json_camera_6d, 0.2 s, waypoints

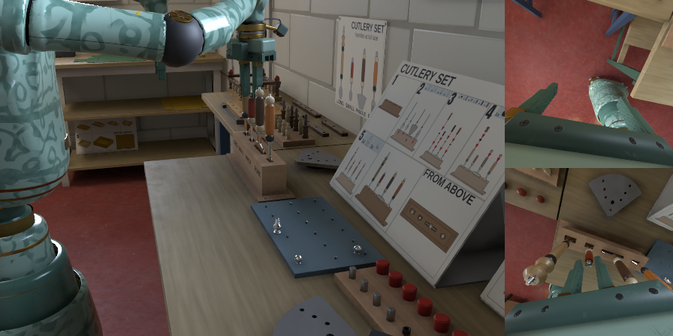R -2 -175 1161, 2 94 34, 73 22 -65, 23. L -258 -268 1422, 1 94 33, 24 32 -92, 110. Base. Camera 402, -1 -94 -33
{"right": {"position": [-0.002, -0.175, 1.161], "rotation": [0.684, -0.259, 0.682, 0.729, 0.218, -0.649], "gripper": 0.023}, "left": {"position": [-0.258, -0.268, 1.422], "rotation": [0.970, -0.087, 0.226, 0.242, 0.317, -0.917], "gripper": 0.110}, "base": [0.000, 0.000, 0.000]}

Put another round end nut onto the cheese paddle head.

{"right": {"position": [-0.002, -0.174, 1.161], "rotation": [0.378, -0.314, 0.871, 0.926, 0.111, -0.361], "gripper": 0.023}, "left": {"position": [-0.258, -0.268, 1.421], "rotation": [0.970, -0.088, 0.226, 0.242, 0.317, -0.917], "gripper": 0.110}, "base": [0.000, 0.000, 0.000]}
